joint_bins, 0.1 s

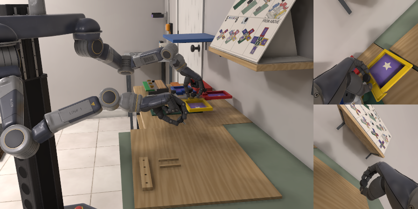R joints 23 43 -63 89 9 -31 22, 630 37 163, 63 29 -72, 56 47 68, 18, tips 15 29 124, 24 62 125, 6 62 125, -10 43 56, -22 42 51. L joints 87 65 -75 96 46 -75 32, 467 494 107, 0 -1 -100, -87 -50 0, 30, tips 15 -24 125, 24 -69 125, 6 -69 126, -10 -41 63, -21 -39 59. Torso joints 535. Base. Camera 1069 -808 517, -50 81 -31, 85 52 -2

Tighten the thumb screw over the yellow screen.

128 128 128 128 128 128 128 9 128 128 128 128 128 128 128 128 128 128 128 128 128 128 128 115 126 131 125 110 104 168 52 128 127 128 128 129 128 128 130 128 128 128 128 128 128 128 128 128 128 128
